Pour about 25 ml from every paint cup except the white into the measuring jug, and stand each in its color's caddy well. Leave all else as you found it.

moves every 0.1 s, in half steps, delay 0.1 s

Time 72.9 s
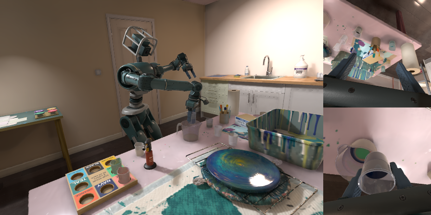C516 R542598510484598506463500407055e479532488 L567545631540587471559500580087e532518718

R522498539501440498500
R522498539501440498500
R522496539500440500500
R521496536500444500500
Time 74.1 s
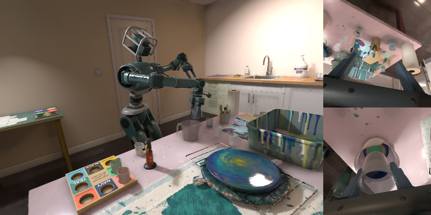C516 R550597524484598493538500408055e492531498 L567545631540587470559500580087e532518718

R500502504508500484500
R506502507514500471500
R508502511516500461500
R508502511519500456500
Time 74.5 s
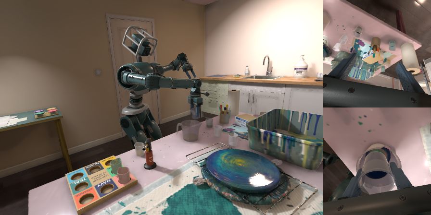C516 R551597526503600501539500408055e483533491 L567545631540587470559500580087e532518718

R507502510520500452500
R506504507522500453500
R506504507522500453500
R506504507519500454500
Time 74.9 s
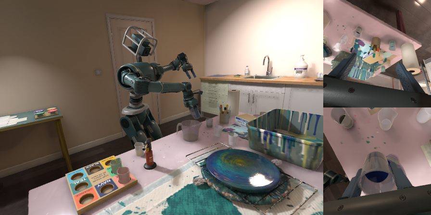C516 R553598527538591516539500408055e467537483 L567545631540587470559500580087e532518718

R505502504519500456500
R504502502519500460500
R502502501516500466500e451514490
R502500501513500468500
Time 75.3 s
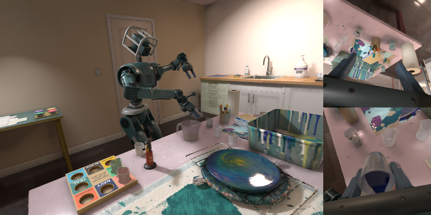C516 R553599528562574526539500408055e454542480 L567545631540587470559500580087e532518718

R502500501510500474500
R500502500509500482500
R500500500505500489500
hold
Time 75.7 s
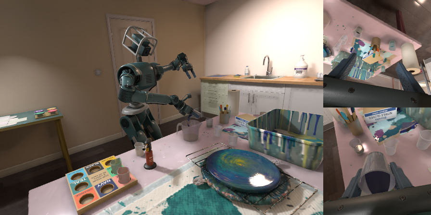C516 R553599528572562530539500408055e449544479 L567545631540587470559500580087e532518718

hold
hold
hold
hold
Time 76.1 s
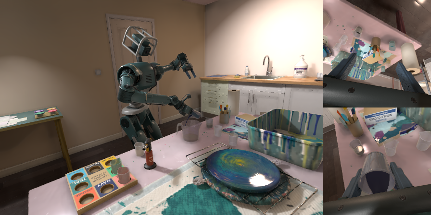C516 R553599528573562531539500408055e449545479 L567545631540587471559500580087e532518718

hold
hold
hold
R500502500
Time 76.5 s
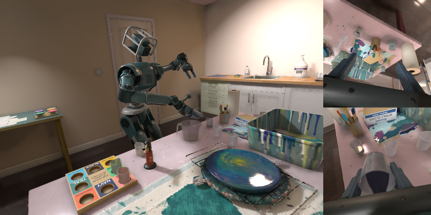C516 R553599528572562531539500408055e449545479 L567545631540587471559500580087e532518718

R500502500501502498500
hold
R498500499500500500500
R500500500
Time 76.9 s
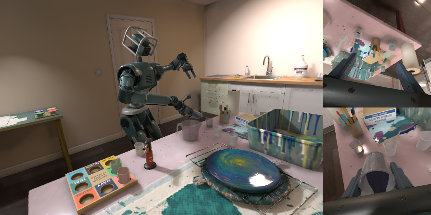C516 R553599528573561530538500408055e449545479 L567545631540587470559500580087e532518718

hold
hold
hold
hold
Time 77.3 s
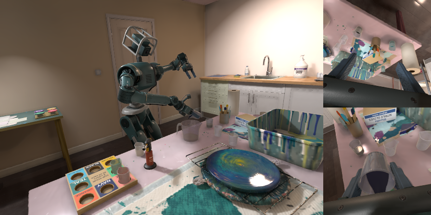C516 R553599528573561530538500408055e449545479 L567545631540587470559500580087e532518718

R500498500497500507500
R500498500492500516500
R500498500489500528500
R498498499484500539500
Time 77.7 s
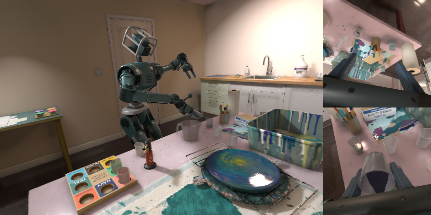C516 R553599528565571527538500408055e453543479 L567545631540587471559500580087e532518718

R496496498481498546500
R495498497479498550500e576466518
R493498497478500552500
R491498496476500551500
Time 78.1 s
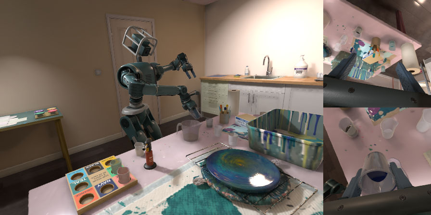C516 R552599527535592515539501408055e468536483 L567545631540587471559500580087e532518718

R487500494476500551500
R486502493479500550500
R486502493481500546500
R485502495481500540500
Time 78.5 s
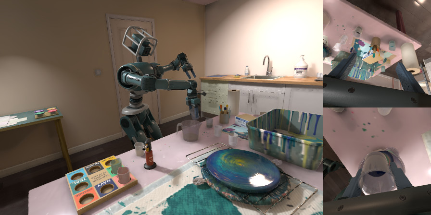C516 R550599526500600500538501408055e484532492 L567545631540587471559500580087e532518718

R489500495486500529500
R493500497491500518500
R496502498496500509500
hold
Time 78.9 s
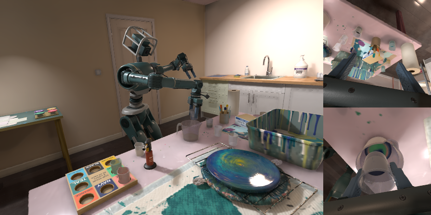C516 R548599526484598493538500408055e490532497 L567545631540587471559500580087e532518718

hold
R495498497500496500500
R490494493500490500500
R481486484501478498500
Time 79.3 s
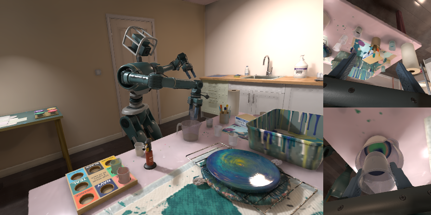C516 R547599525484598493542500409055e490531496 L567545631540587470559500580087e532518718

R469480477500468500500
R457472469500456500500
R448468465500446500500
R445466463502442501500
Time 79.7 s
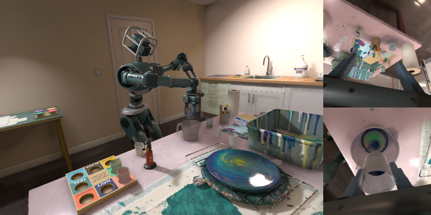C516 R538593519488599488568499427055e480528489 L567545631540587470559500580087e532518718

R446466464501444503500
R455470468500452500500
R465476475500462500500
R475486484500474500500e472486489
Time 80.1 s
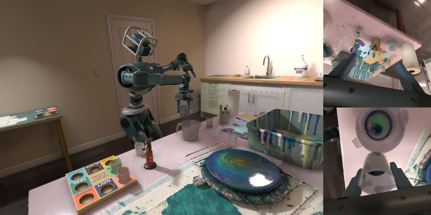C516 R528587512493599485590500456055e468525483 L567545631540587470559500580087e532518718

R485492491499486502500
R494496495499494502500
hold
hold
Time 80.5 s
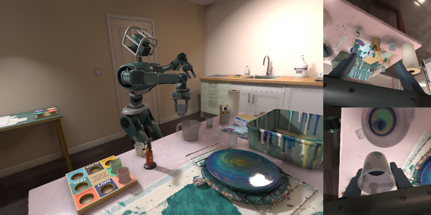C516 R526586511493598484593500462055e466523482 L567545631540587470559500580087e532518718

hold
hold
B496495500
B491487499
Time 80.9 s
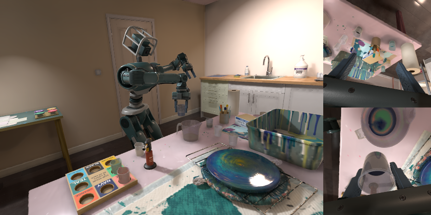C516 R526586511493598484592500462055e466523481 L566545630540587470559500580087e531518717

R498500499501500498500 B485479498
R496500498 B481474497
B480472497
B482475498
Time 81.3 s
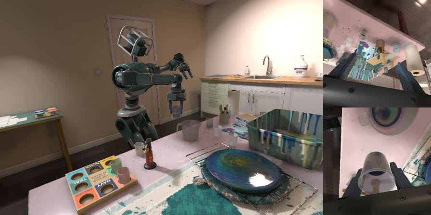C516 R514586503493599484592500461055e454523474 L555545622540587470560500580087e521518710

B486481498
B492490499
hold
hold
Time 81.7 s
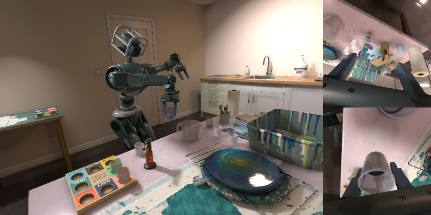C516 R508586499494599484592500461055e447523471 L549544619540587470560500580087e516518706

hold
hold
hold
hold
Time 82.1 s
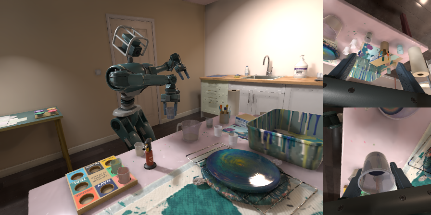C516 R508586500493599484592500461055e448523471 L550545619540587470560500580087e516518706

R500500500
R495500496500506500500
R490500489500514500500
R483498479500524500500
